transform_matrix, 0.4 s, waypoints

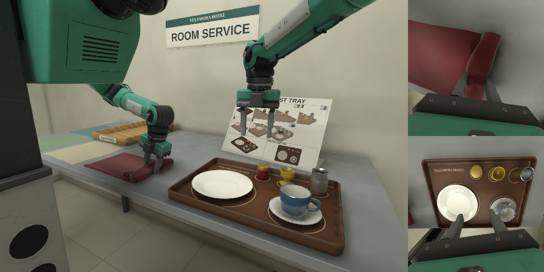R 329 -402 192, 0 0 -100, 16 -99 0, 60. L 282 -30 20, -1 27 -96, 0 -96 -27, 41. Base. Camera -258 -571 335, 84 49 -25, 50 -86 0
right matrix: 0.988 0.157 0.004 0.329 0.157 -0.988 0.002 -0.402 0.004 -0.002 -1.000 0.192; gripper: 0.060
left matrix: 1.000 -0.001 -0.007 0.282 0.001 -0.962 0.274 -0.030 -0.007 -0.274 -0.962 0.020; gripper: 0.041
base: 0.000 0.000 0.000

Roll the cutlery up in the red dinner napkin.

right matrix: 0.989 0.147 0.000 0.329 0.147 -0.989 0.005 -0.402 0.001 -0.005 -1.000 0.192
left matrix: 1.000 0.001 -0.002 0.282 0.002 -0.963 0.270 -0.030 -0.001 -0.270 -0.963 0.019; gripper: 0.035
